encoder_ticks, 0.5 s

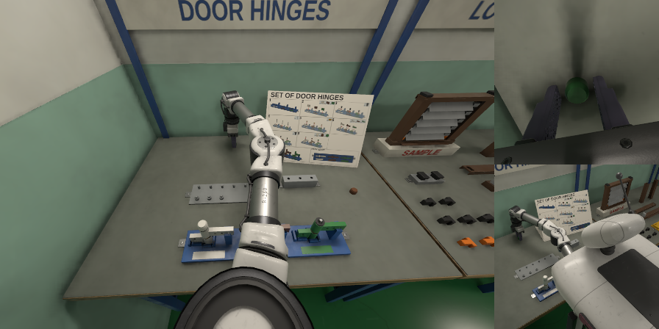R joints 17 94 -93 40 -86 91 -67, 941 33 15, 1 0 -100, -100 0 -1, 37. Torso joints 574. Base. Camera 252 -4 520, 72 -3 -69, -4 -100 0
2243,3116,995,2503,1069,3082,1285,37,574,0,0,2048

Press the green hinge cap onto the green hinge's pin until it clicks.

2243,3116,995,2503,1069,3082,1285,14,574,0,0,2048
